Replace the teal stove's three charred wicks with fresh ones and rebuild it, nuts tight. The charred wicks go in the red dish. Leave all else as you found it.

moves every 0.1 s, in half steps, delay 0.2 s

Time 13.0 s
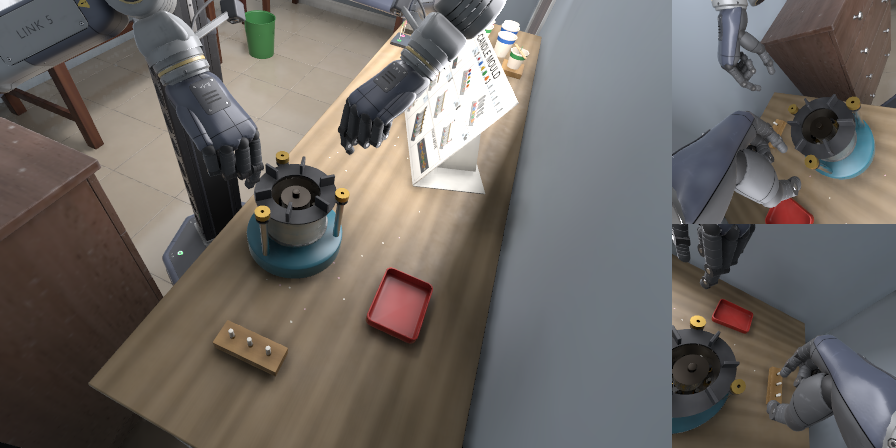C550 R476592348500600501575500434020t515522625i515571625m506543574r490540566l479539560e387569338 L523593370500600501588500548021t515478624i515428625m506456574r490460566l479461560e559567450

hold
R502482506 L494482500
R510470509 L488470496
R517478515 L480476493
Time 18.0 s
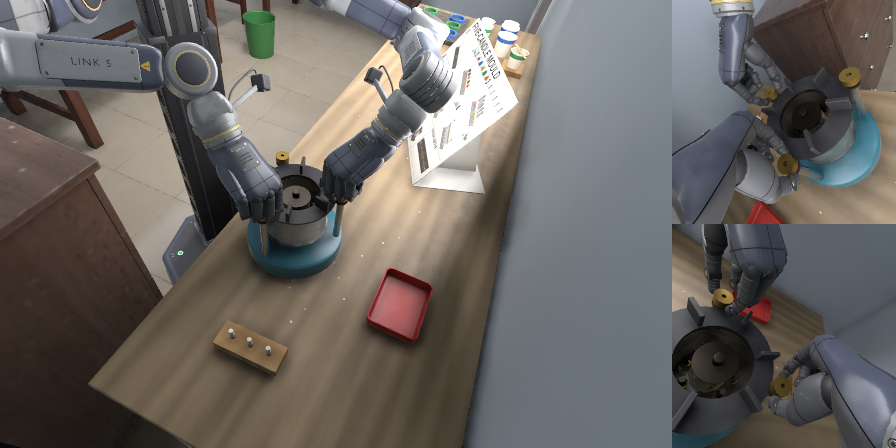C550 R482619353500600500575500434012t515528625i515567626m506543574r490540566l479539560e392553338 L517619367500600500588500547012t515473624i515435626m506457574r490460566l479461560e556582450

Rt501519494i502481494m500500497r500500497 Lm500500497r500500497
R499498503499496498500t501519494i502481494m500500497r500500497l501501497e496494501 L499498503500496500500m500500497r500500497l501499497e503492501
R499498503499484498500i503481494m500500497r500500497 L499498503500484500500m500500497r500500497
R498498501500472500500m500500497r500500497l500500498 L499498503500472500500m500500497r500500497l500500498
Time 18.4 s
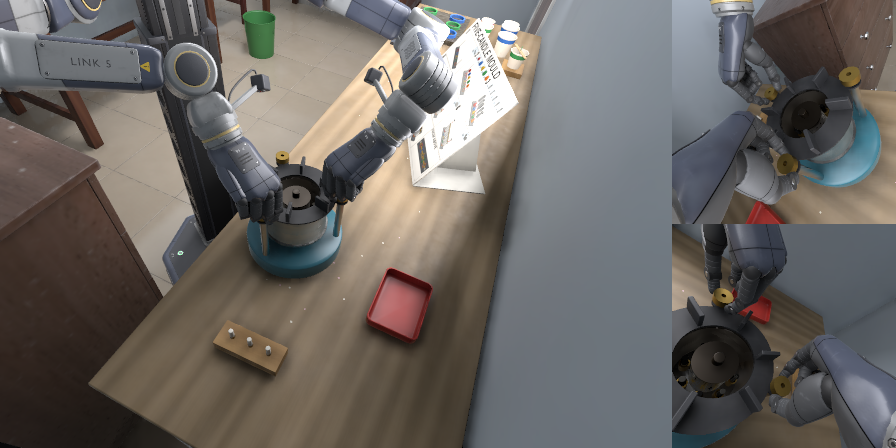C550 R482619353500600500575500434010t516530624i515566625m506543571r490540563l479539557e392553338 L517620367500600500588500547011t515472624i515436625m506456570r490460562l479461556e556582451

R498498501500466500500m500500497r500500497l500500498 L499498503500466500500m500500497r500499497l500500498
R499498503500464500500 L499498503499464498500
R497500503500464500500m500500497r500501497l500501498e476488505 L499498503499464498500m500500497r499499498l500499498
R497498503500464500500 L499498503500464500500
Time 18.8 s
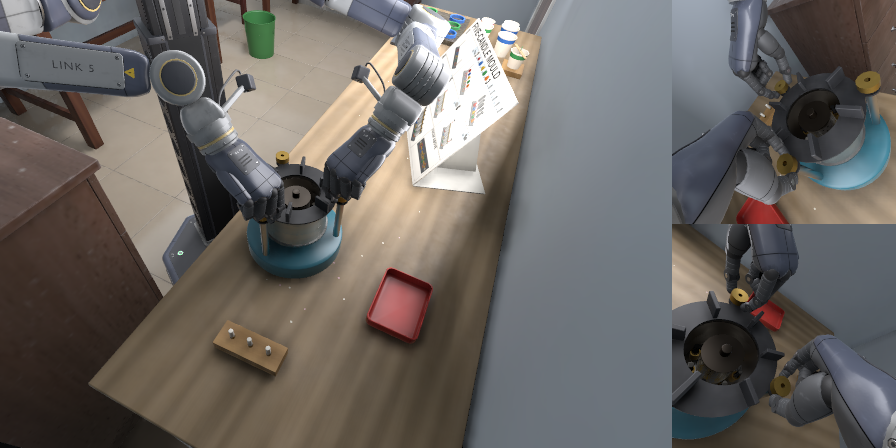C550 R482619353500600500587500451010t516530624i515566625m506543567r490540559l479540554e387552338 L517620367500600500576500565010t514472624i515436625m507456566r491459558l479460553e557582455

R499498503500466500500 L499498503500466500500e506490515
R499500503500466500500m500501498r499501499l500501499 L501498502500466500500i503518494m500499499r500499499l500499499
R499498503500464500500 L499498503500464500500
R499498503500464500500 L499498503500464500500
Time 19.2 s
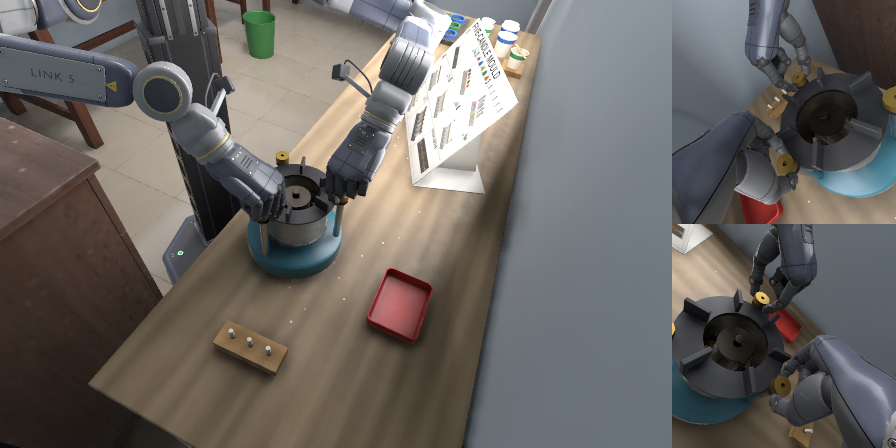C550 R482619353500600500597500476010t516530624i515566625m506544564r490541557l478541552e383550339 L517619367500600500556500583010t514472624i515436625m507456564r490459557l479459552e558581459

R500498504502466499500r500502499 L499498503500466500500
R498498507502470499500e497520499 L499498503500472500500
R498498507500482500500 L499498503498484501500
hold
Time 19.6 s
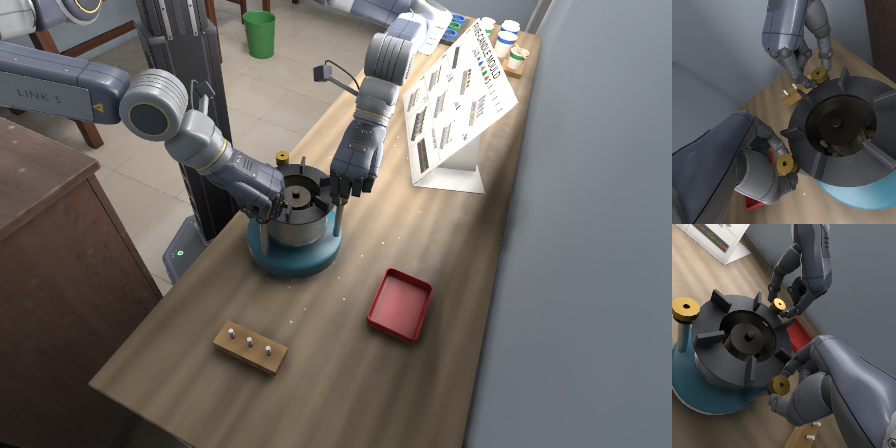C550 R482619353500600500600500501010t516530624i515566625m506544563r490543556l478542551e381552340 L517619367500600500533500594011t514472624i515436625m507455563r490458556l478458551e559580461

hold
R498500505500484500500 L499498503501484497500
R498500505500466500500t502519494i504479493m500501500 L499498503501466497500t505479494i503519494r500499500
R498500505500450500500 L499498503500452500500e499496487
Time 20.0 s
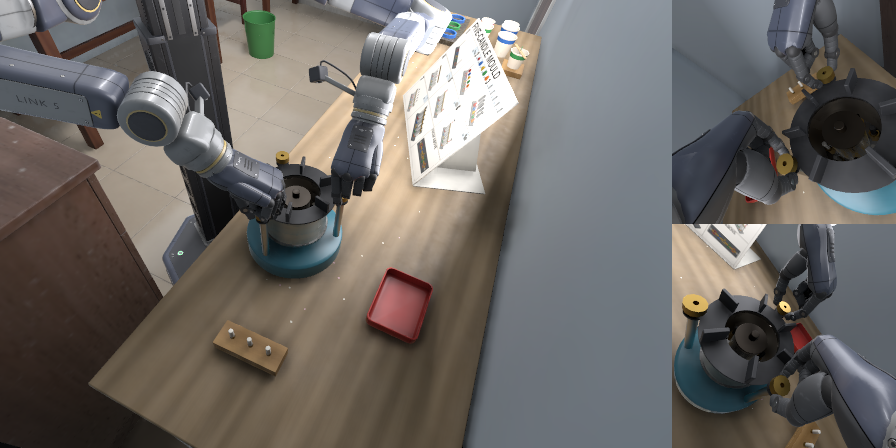C550 R482619353500600500600500507010t515530624i515566625m506544563r490543556l478542551e380553340 L517619367500600500527500596011t514472624i515436625m507455563r490458556l478458551e558580462

R498500505499440503500 L499498503500440500500
R498500505499432503500 L499498503500432500500
R498500505501424502500e553536492 L499500503500424500500i504521493e490502446
R496500506501412502500 L499500503500414500500
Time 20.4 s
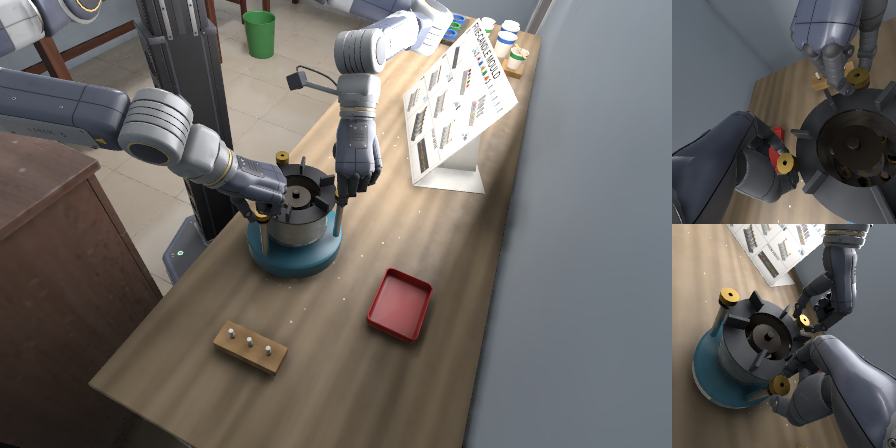C550 R482619353500600500590500545010t514530624i516566625m506545563r490543556l478542551e382562339 L517619367500600500488500599010t515471624i515435625m507455563r490457556l478458551e558579459

R496500506500404500500e588516494 L498498501500406500500
R496500506500410500500 L496498501500410500500
R495500504499422503500t504520494e582494502 L496500501500422500500e464502424
R495500504499438503500 L497500503502440499500e475482441
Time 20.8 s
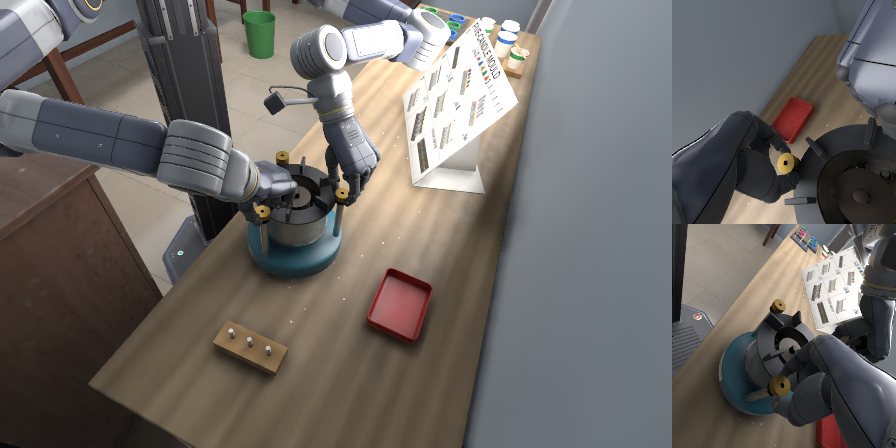C550 R483619353501600500544499590010t513530624i516565625m506545563r490543556l478542551e396568338 L517619367500600500431500572011t514471624i518436626m507455563r490457556l478458551e554581444

R495500504499454503500 L497498503502456499500e485466456
R493500503499476503500t505521493 L496498501502476499500
R493500503
hold
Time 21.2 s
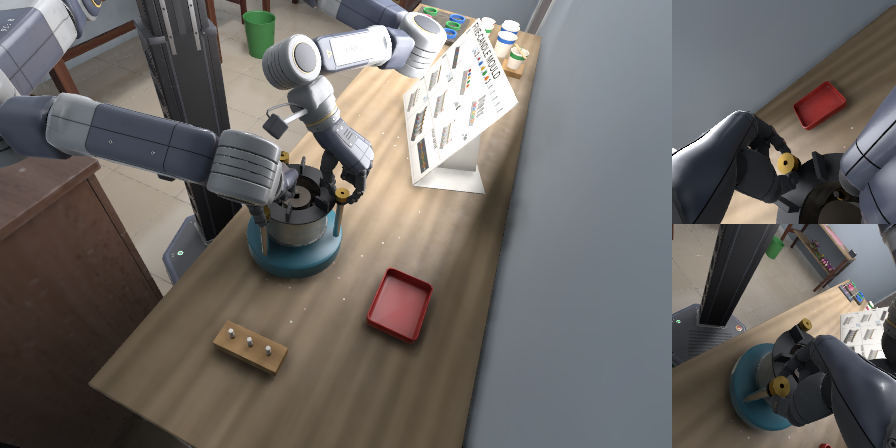C550 R483619353501600501504499600011t514529624i516565625m506545563r490543556l478542551e410567338 L517619367500600500408500538010t514471624i518436626m507455563r490457556l478458551e548578431

Lt506480493i501520492
hold
hold
R496498501500500500500
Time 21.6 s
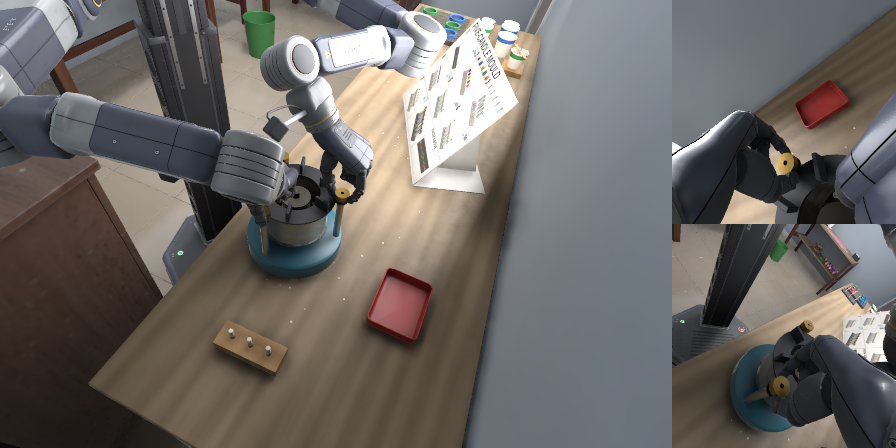C550 R483619353501600501503499600011t514529624i516565625m506545563r490543556l478542551e411567338 L517619367500600501407500537010t515471624i517436625m507455563r490457556l478458551e548577430

hold
hold
Rt506521493i502481493
R496498501500500500500
hold
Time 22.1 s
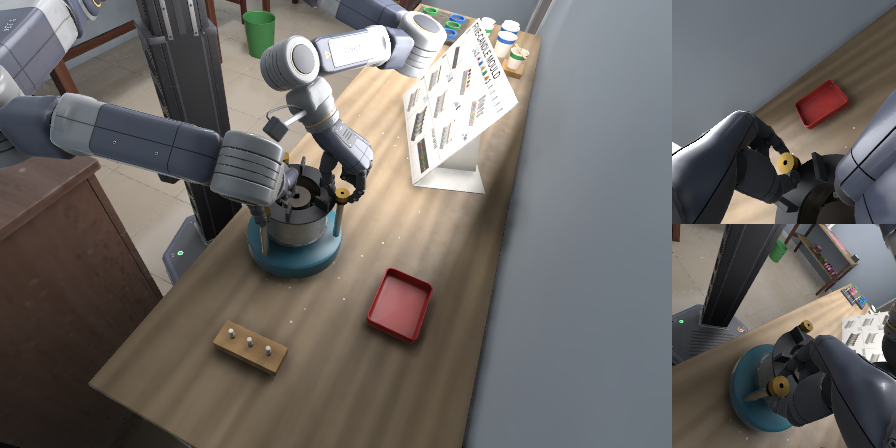C550 R483619353501600501503499600011t515529624i516565625m506545563r490543556l478542551e411567338 L517619367500600501407500537010t517471624i516436625m507455563r490457556l478458551e548577430

hold
Lt502480494i503520493
Rt502515495i502487496 Lt502486496i502514496
R493500503497500503500t500504499i500496499 Lt501496499i501504499e502494499
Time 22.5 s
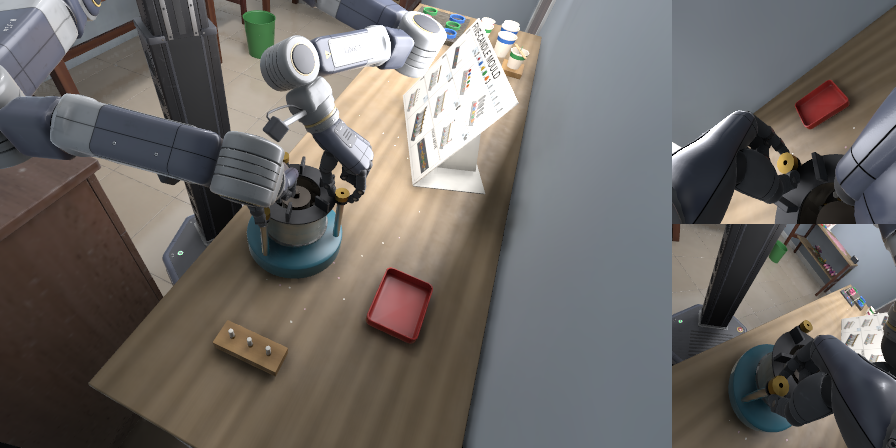C550 R483619353502600502503498600011t517529624i516565625m506545563r490543556l478542551e411567338 L517619367500600501407500537010t517471624i516436625m507455563r490457556l478458551e548577430

R491500504497502503500t500499500i500501500 L497498503498502501500t500501500i500499500e505484502
R493500503497516503500t501498500i500502500 L497498503498516501500t501502500i500498500e513474512
R494500500499534503500t501498500i500503500 L499498503500532500500t501503500i500498500
R494500500498554501500t501497500i500504500e449506496 L499498503500552500500t500504500i500497500e528484545
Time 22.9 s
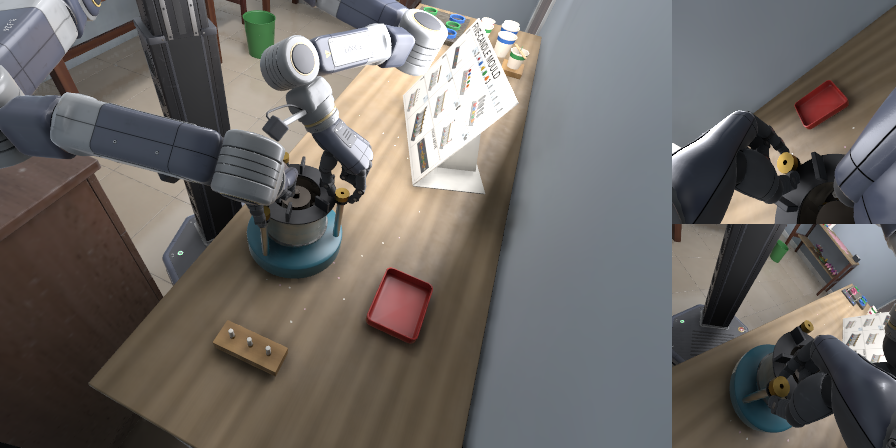C550 R483619353501600501503499600013t515527625i515566625m506545563r490543556l478542551e410567338 L517619367500600500408500538012t516472624i516434626m507455563r490457556l478458551e549575430

R496500501498570501500t500496500m500500501r500499501l500500501 L498500501500568500500
R498500501500584500500t500497500m500499503r500498502l500499502e421502501 L501500502500584500500m500501503r500501502l500501501
R500500500499594498500r500499502 L501500502500594500500t499501500m500500506r500501504l501503503e532506593
R498498501499594498500 L501498502500594500500t499501500m500500506l501502505
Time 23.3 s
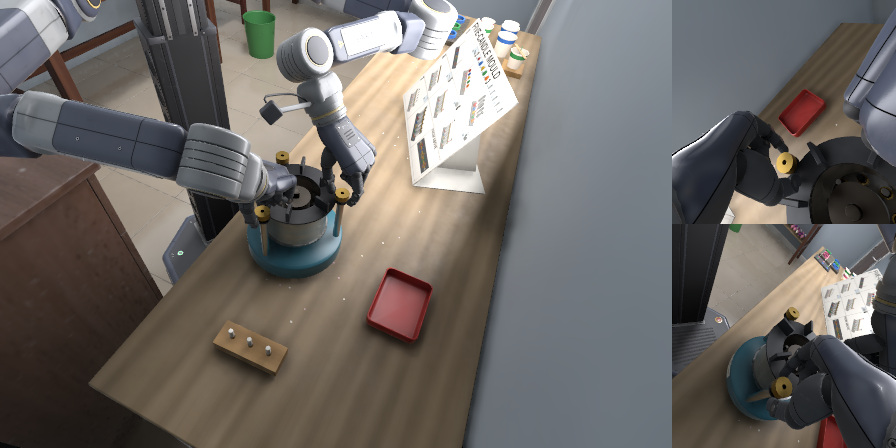C550 R482619353500600500540500592019t516524625i515569625m506545563r490543556l478542551e399568337 L517619367500600500428500569018t517476624i515430626m507455563r490457556l478458551e554571440

R499498503500590500500r500500501e443460507 L499498503499590503500m500500506r500501506
R501498502502582499500m500500501l501500501 L501498502499582503500t499501500m500501505l500500503
R501500502501576497500m500500503r500500502l501500502e483416507 L503498501498574501500m500500502r500501504
R501500502500570500500m500499504l501499502e504416505 L500498500498568501500m500500502l500500502
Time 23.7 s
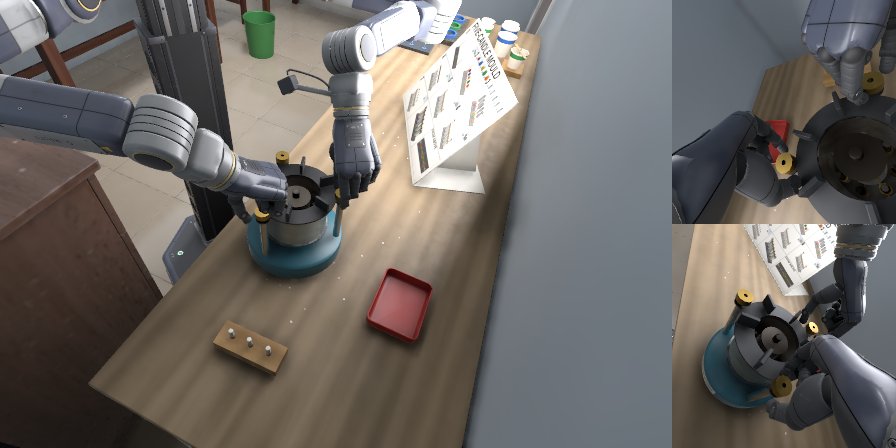C550 R482619353500600499589501545020t516522625i516570625m506544566r490542558l478541553e383563339 L516619367500600501489499599019t516477624i515430626m507456570r490459561l479461556e560571457

R499500503500564500500t499500500r500500502l500499502e507464502 L500498500498566501500r500500502
R500500504502564499500m500500502r500500502e509524496 L501498502500566500500l500500502
R498500501500572500500l500500501e520542492 L498500501500570500500
R499500498500580500500r500499501 L496500501500578500500
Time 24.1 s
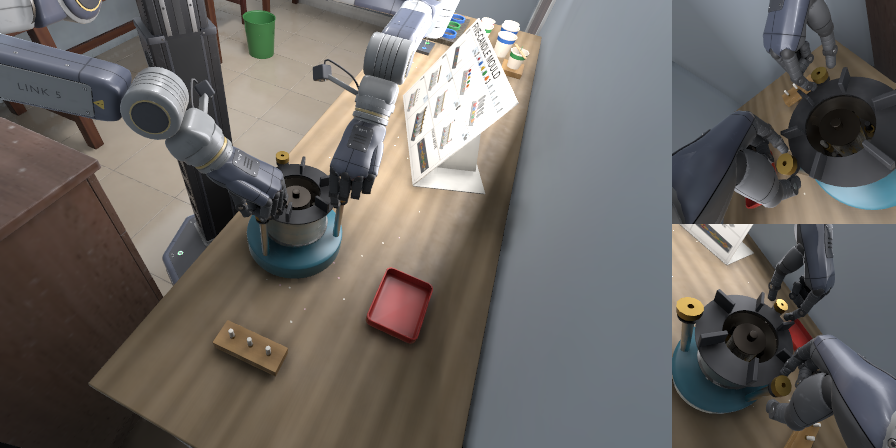C550 R482619353500600500600500494019t516522625i516570625m506543570r490542560l479540555e381549340 L517619367500600500541500591019t515477624i515429626m507456573r490460565l478461558e560572461

R501500497500590500500r500499501 L499500503500588500500
R502498499498596501500e594512489 L499498503500596500500
R501498502498600501500m500500501r500500501l501500501 L498500501500600500500
R501498502498598501500m500500502r500500502l500500502e613502503 L498500501499598498500e469474409
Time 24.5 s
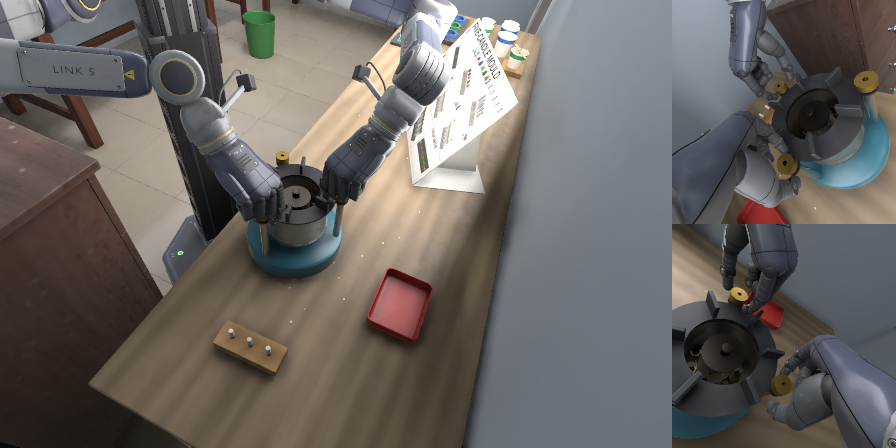C550 R482620353500600501579501439020t515522625i516571625m506544570r490541562l478540556e389556338 L517619367500600500584500554019t515477624i515429626m507456574r490459566l478461559e558576453

R499498503500588500500m500500502l500500502e599498511 L499498503497588499500e469468420
R500498504500574500500m500500502r500500502e583502515 L499498503500574500500
R502498506500558500500t506500500e561496513 L499498503500556500500
R501498502499542503500t501501500m500500501l501499501e546484512 L499498503500538500500
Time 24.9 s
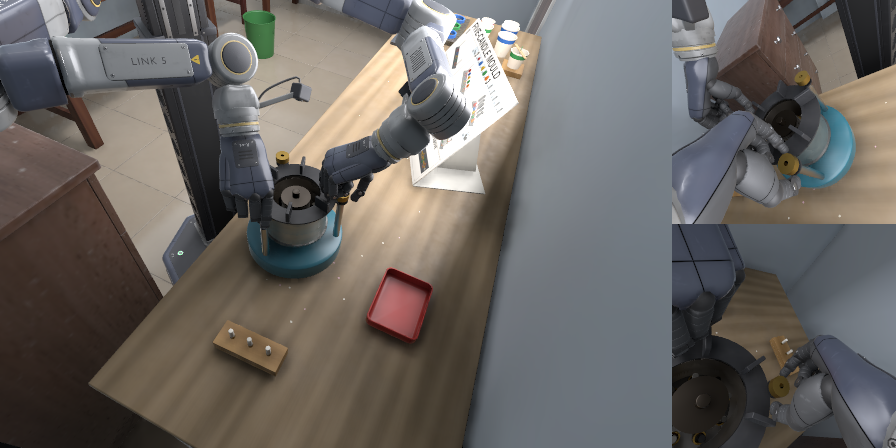C550 R482619353500600500520500402019t510523624i516571625m506544572r490541564l478540558e411557338 L517619367500600500599500485019t515477624i515430626m507456574r490459566l478461559e552572435

R498498501499522503500 L499498503499520498500
Rm500500501
L499500503
R499500503r500500501
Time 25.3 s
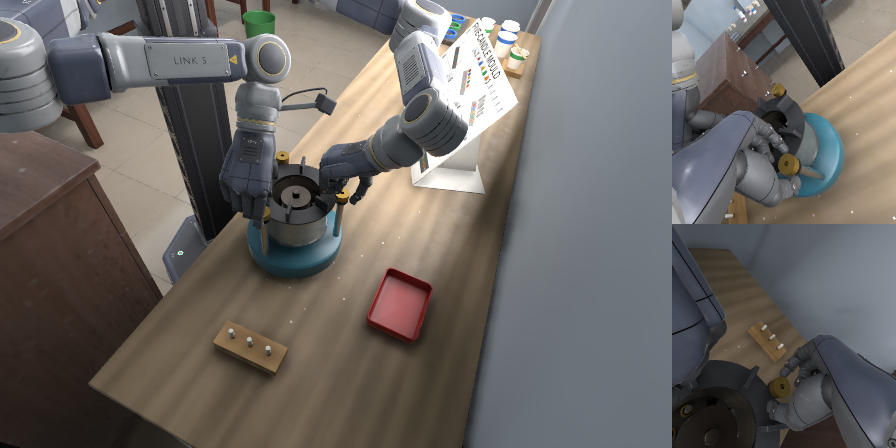C550 R482619353500600499488499401019t515523624i516571625m507544573r490541565l479539559e421555340 L517619367499600500589500455019t515477624i515430626m507456574r490459566l478461559e547569427

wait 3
R499500503
hold
hold
Rt500505500i499496500 Lt500496500i500506500
hold
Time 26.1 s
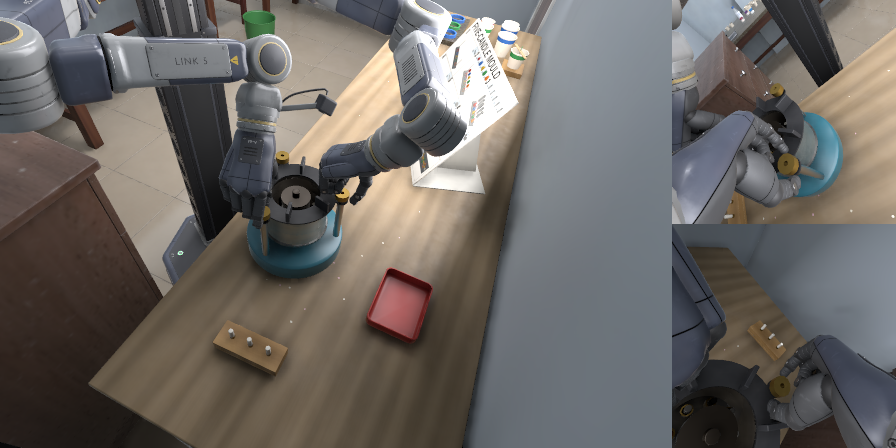C550 R482619353499600500488500401019t515523624i516571625m507544574r490541566l479539560e421556340 L517619367500600500589500455019t515477624i515430626m507456574r490459566l478461559e547569427

Rt500505500i500495500 Lt500496500i500506499
Rt500505500i500495500 Lt500499500
Rt500504499i501496499r500500499 Lt500493499i501509498r500500499l501500499
Rt501511497i502489497m500500498r500500497l500501498 Lt501485496i502516495m500500497r500500497l501500497
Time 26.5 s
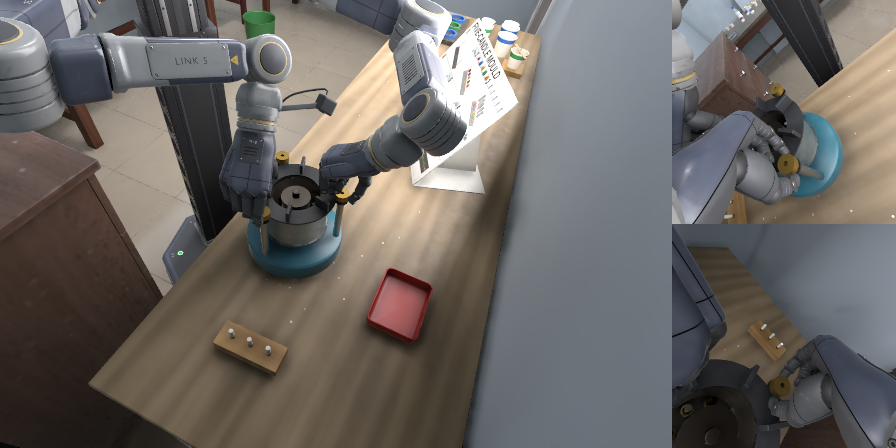C550 R482619353499600500488500401013t515528625i515567626m507544574r490541566l479539560e421556340 L517619367500600500589500455014t515474624i515435625m507456574r490459566l478461559e547569427

Rt502519494i503481494m500500497l501500497 Lt501479494i503521493
Rt501517495i502483495m500500497r500500497l501500497 Lm500500497r500500497l501500497
R500500500500496500500t501510497i502490497m500500497r500500497l501500497 L498498501500496500500t501480494i503521493m500500497r500500497
R501500502500482500500t500507498i501493498m500500497r500500497 L498498501500484500500i504521493m500500497l500499498
R499500503499466498500t501509498i502491498m500500497r500500497l500500498 L499500503500466500500m500500497r500500497l500500498
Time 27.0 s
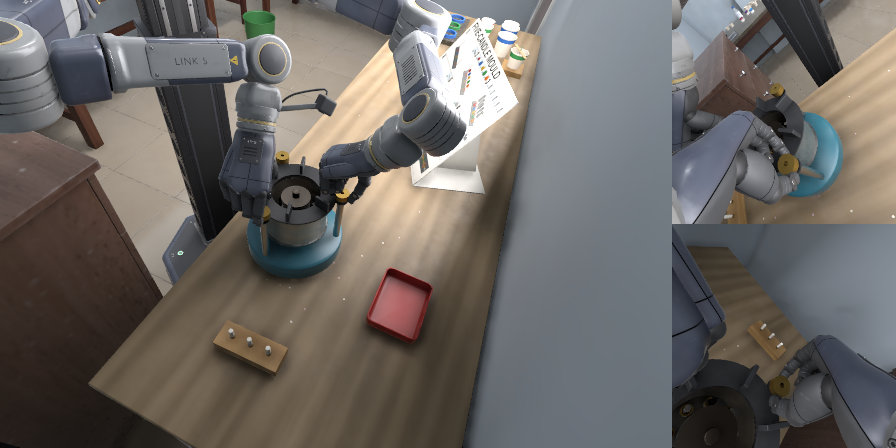C550 R482619353499600500488500401010t515529624i515565625m507544571r490541563l479539557e421556340 L517619367500600500589500455011t515472624i515437625m507456571r490460563l479461556e547569427

R500500500499446498500t501507498i501492498m500500497r500500497l500500498e449480490 L500500500500446500500e526508544
R500500500500428500500t501508498i502490498m500500497l500500498 L501500502500430500500t503479493m500500497r500500497l500499498
R501500502500414500500t501511497i502488497m500500497r499501498l500501498e410480490 L501500502500414500500
R499500503500406500500t500509498i501491498m500500497r499501498 L500500500500404500500t506480493m500500497r499499498
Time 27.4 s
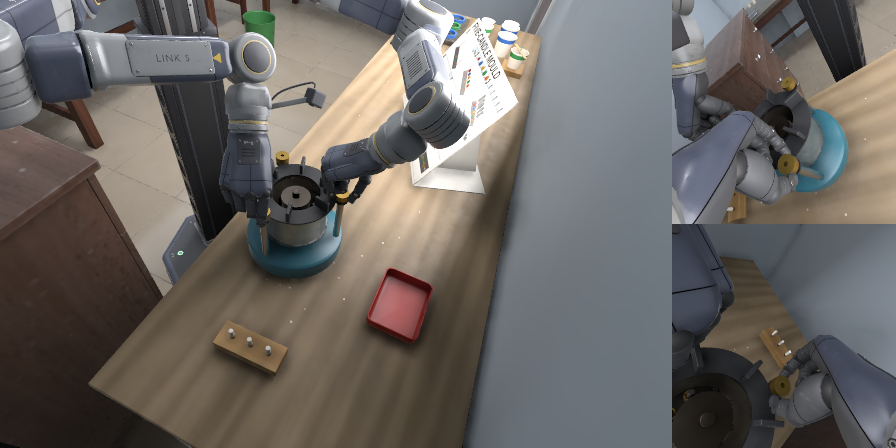C550 R482619353500600500513500401011t515529624i515566625m507544567r491540559l479539554e414553339 L517619367500600500598500479010t513472624i517437626m507456567r491460560l479461554e551571433

R499500503500406500500t500508498i501492498e398488503 L501498502498406501500t507480494m500499498l500499499e527504584
R500498504502412499500t500509498i501491498m500501498r500501499l500501499 L499498503498412501500
R500500504502422499500t501511497i502488497e437488510 L499500503500422500500m500499499r500499499l500499499
R500500504502430499500t501512497i502486496r500501499l500501499 L500500504500432500500
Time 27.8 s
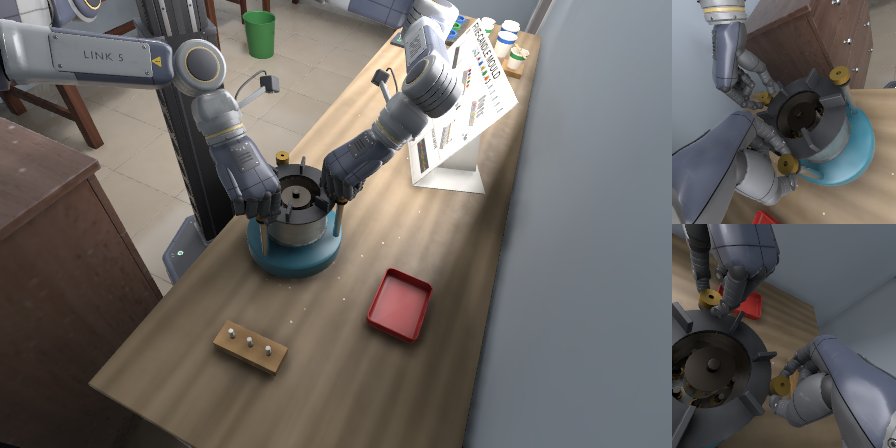C550 R482619353499600499572500431011t515529624i515566625m507544564r490541557l479540552e394550338 L517619367500600500589500545011t513472624i517437626m507456564r490459557l479459552e558574450

R500500504502436499500t502514496i503483495r500501499 L500500504500438500500
R500500504499438498500t502517494i503480493 L500500504500438500500t506481494i501519493r500499499e507466517
R500500504499438498500t502518494 L500500504500438500500
R500500506500438500500t501519494i504479493 L498500505502438499500
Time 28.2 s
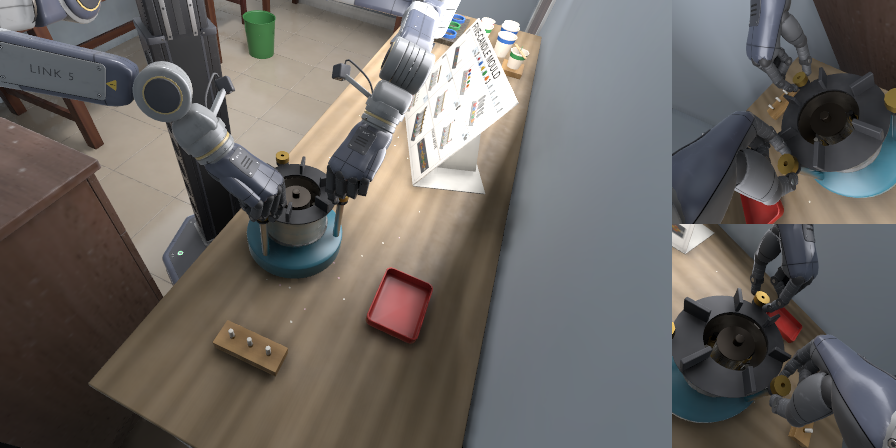C550 R482619353499600500598501478011t515530624i515566625m507545563r490542556l478542551e383547340 L517619367500600500554500584011t514472624i517437626m507455563r490458557l478458551e560570460

R500500511503436501500 L498500505502438499500t505480494
R499500509502434499500 L500500504501436497500
R498500507500430500500e534554493 L499500503501432497500
R497500508499426503500 L497500503500426500500
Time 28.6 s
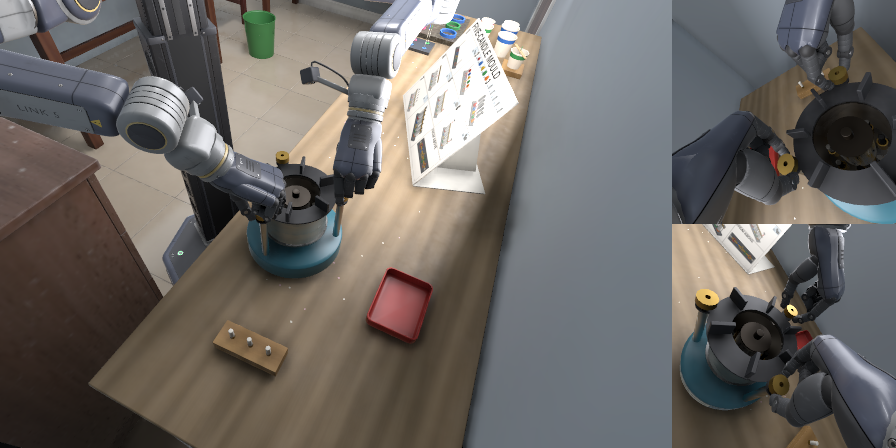C550 R482619352500600500597500524010t515530624i516565625m507545563r490543556l478542551e381556339 L517619367500600500510500599011t515472624i515437625m507455563r490457556l478458551e561563460

R498500505499416503500e565530492 L497500503500418500500e479504424
R498500505501406502500 L497500503502408499500
R495500504501408502500e589510497 L496500501502408499500e464508402
R495500504500418500500t504520494 L496500501502416499500
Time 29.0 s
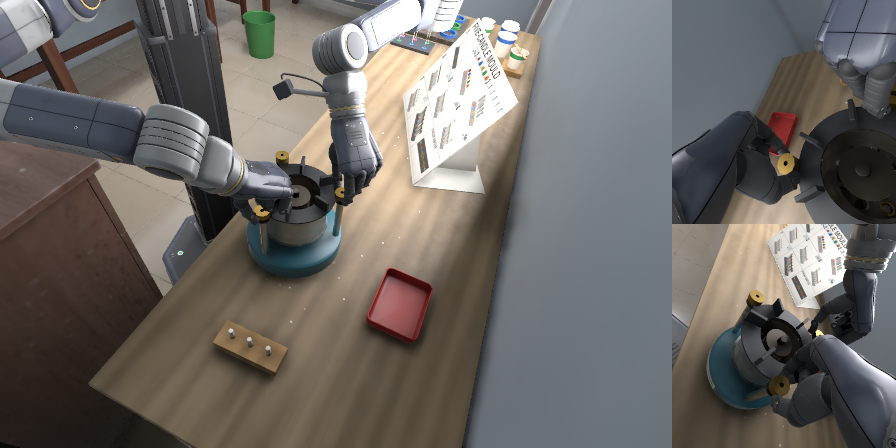C550 R483619353500600500569500572010t514530624i516565625m507545563r490543556l478542551e390565338 L517619367499600500456500590011t516472624i515437625m507455563r490457556l478458551e559563450

R495500504500434500500e568492503 L496500501501434497500
R494500502499452503500 L496500501503452497500
R494500502499472503500 L496500501504470499500
R494500500498488501500 L496500501
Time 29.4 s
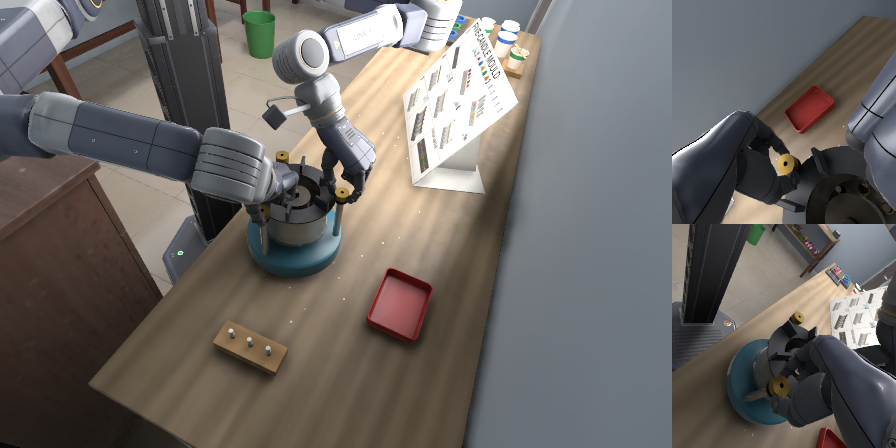C550 R483619353501600501516499599010t514530624i516564625m507545563r490543556l478542551e407566338 L517619367500600499413500549011t516472624i515437625m507455563r490457556l478458551e552566433

Rt505521493
hold
R496498501500500500500
Lt502480494i503520493
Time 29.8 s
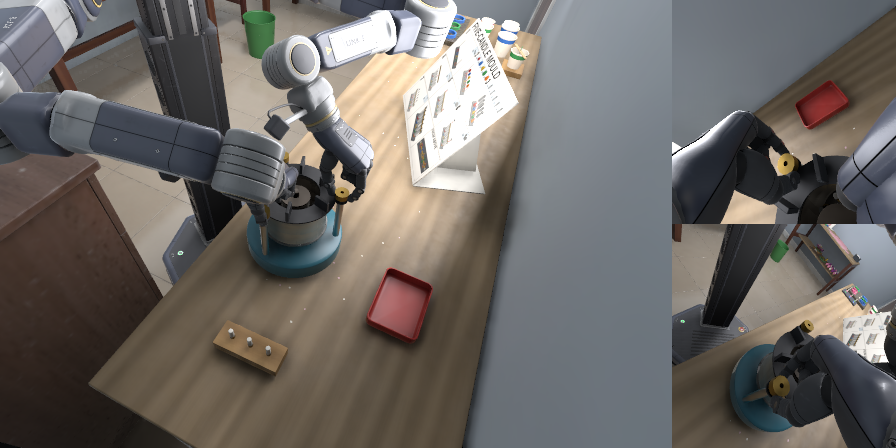C550 R483619353501600501503499600010t514530624i516564625m507545563r490543556l478542551e411566338 L517619367500600500407500537011t516472624i515437625m507455563r490457556l478458551e550567430

hold
Rt506521493
hold
Rt503511497i501490497 Lt502490497i502511497
R494500500t499500500i499500500 Lt500499500i500501500
R494500500497510503500t499499500i500501500 L496500501500506500500t500501500i500499500
R494500500497524503500t500498500i500502500 L498500501500522500500t500503500i500498500
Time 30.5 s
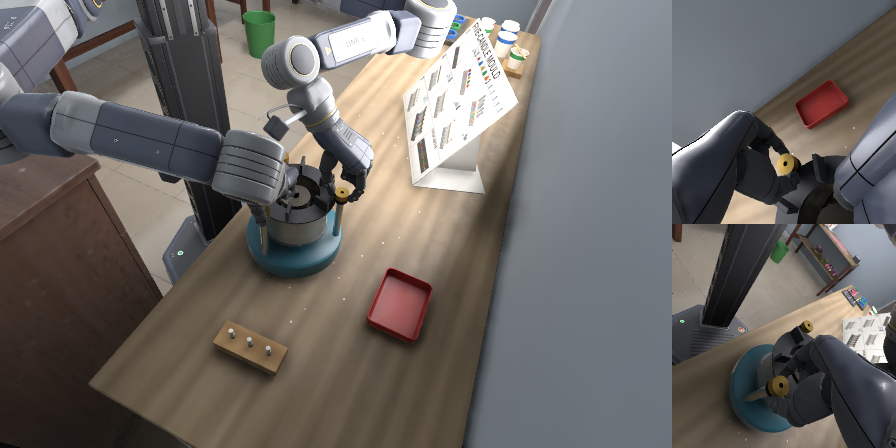C550 R483619353501600501502499600011t514529624i516565625m507545563r490543556l478542551e411566338 L517619367500600501407500537012t516472624i515436626m507455563r490457556l478458551e550567429

R496500500498542501500t501497500i501503500 L498500501500542500500t500504500i500497500
R498500501500560500500t501497500i501503500e442502495 L499498503500558500500t500505500i500495499m500500502r500501502l500501501e530488555
R498500501500576500500 L501498502498574501500t500502500m500501507r500503503l501503503
R498500501499588498500i500502500e417494502 L501498502498588501500i500498500m500502507r500502506l500501504e536488587
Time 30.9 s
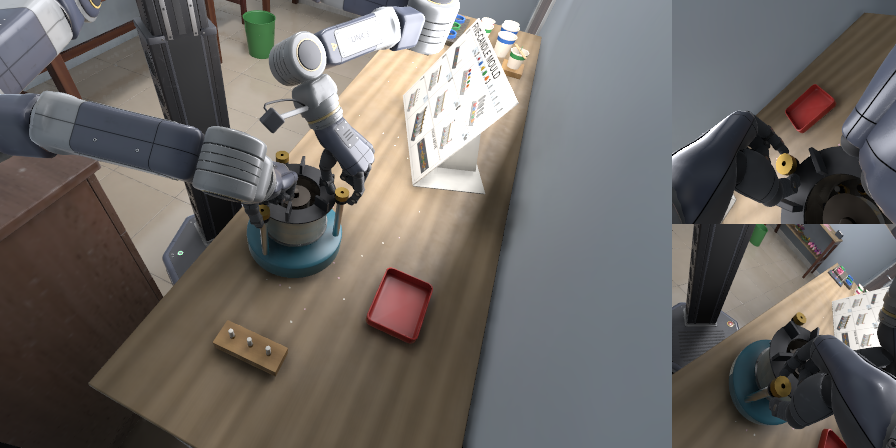C550 R482619353500600500525500597016t514526624i516568625m507545563r490543556l478542551e406567338 L517619367500600501418500557017t515476624i515432626m507455563r490457556l478458551e552567433

R499500503499594498500i500502500 L500498504500594500500m499501507r500501504l500501503
R499500503500594500500e432466507 L500498504500594500500m499500505r500500503e521494580
R501500502500586500500 L501498502499586503500m500500502r500500502l500500503
R500498500499576498500e475434508 L502500499499576503500m500500502r500500502e509490544
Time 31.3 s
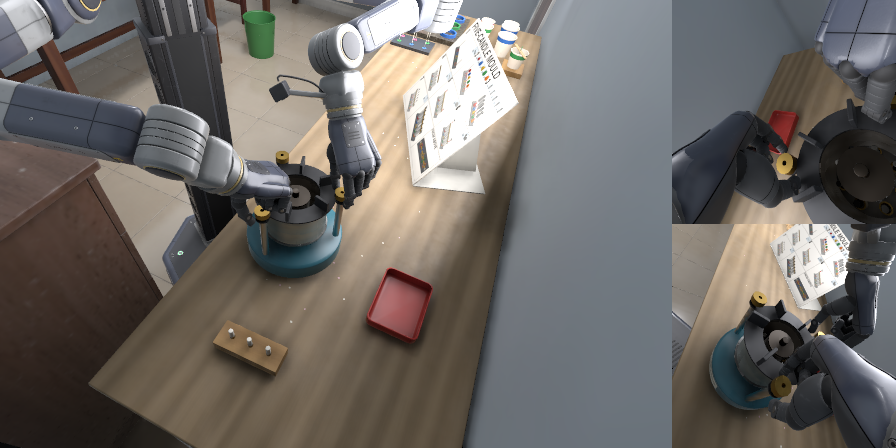C550 R482619353500600500580500560018t514524624i517570625m507545563r490543556l478542551e388565338 L516619367501600501471499596020t515477624i515429626m506457571r490460562l478460555e559564451

R500500500499568498500i499501500e495408509 L502498499498568501500r500500502l500499503e506488521
R500500500500562500500t500499500i499500500m500500501 L502498499498562501500r500500502l501500502
R499500503502558499500i499499500m500499503r500499502l500499501e518444508 L500498500498558501500r500500502
R500500504502558499500e518480502 L499498503500558500500
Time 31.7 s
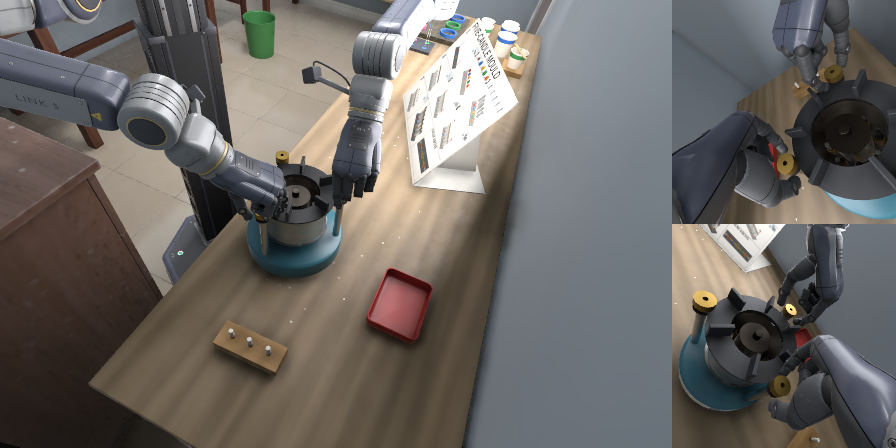C550 R482619353500600499600500509018t514524624i516570625m507545563r490543556l478542551e382549340 L517619367501600500526500597019t515477624i515429626m506457574r490460564l478460558e561562460

R499500503500562500500t501499500l500500501 L497500503500562500500
R500500500500566500500r500500501l500500501 L498500501500564500500
R499500498500574500500i500500501 L498500501500572500500l500501500e488524453
R500498500500586500500m500500503r500500502l500500502 L498500501500586500500
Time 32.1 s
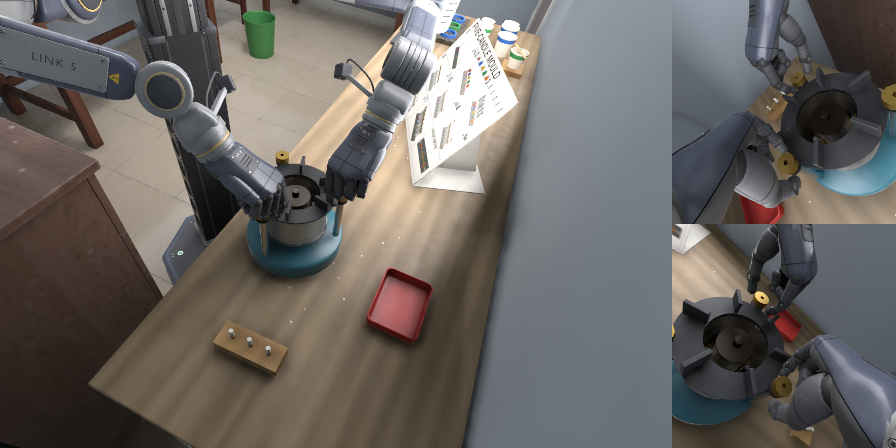C550 R482620353500600500594500465018t514523624i516569625m507544565r490541558l478541552e386541341 L517619367500600500566500576019t515477624i515429626m506457574r490460566l479460559e561568459

R503498501500594500500i499501500m500500506r500500504l500500503e594514493 L498498501499594498500e475506420
R501498502500598500500m499500506l501500503 L499498503499598498500
R499498503498594501500m499500505r500500503l500500503e604516507 L499498503500594500500e464478413
R499498503498584501500m500500502l501498503 L498500501500582500500
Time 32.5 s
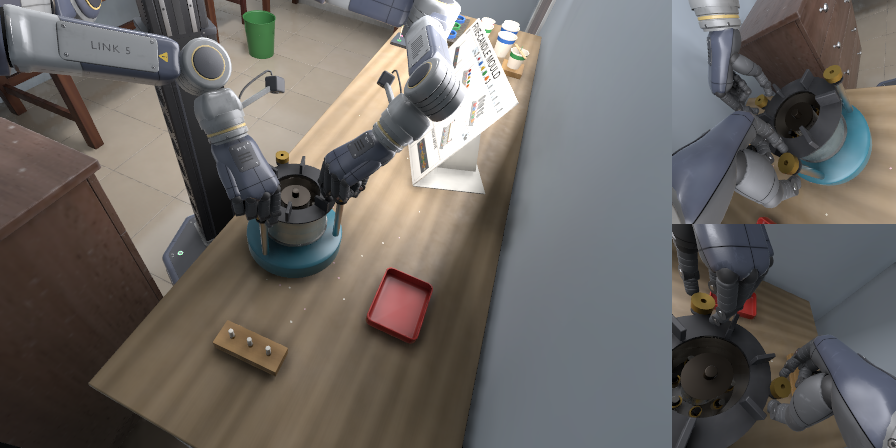C550 R483619353500600500553500415019t515523624i515570625m507544570r490541561l478541555e399544339 L517619367500600500598500520019t515477624i515429626m506457574r490460566l479461559e557572446

R499500503501568502500t501500500m500500502r500500502l501498503e569516512 L498498501500566500500e466480436
R498500505501550502500r500500502 L497500503500550500500
R497498503500532500500 L499498503499532498500
R499500503500514500500r500499501l500500501
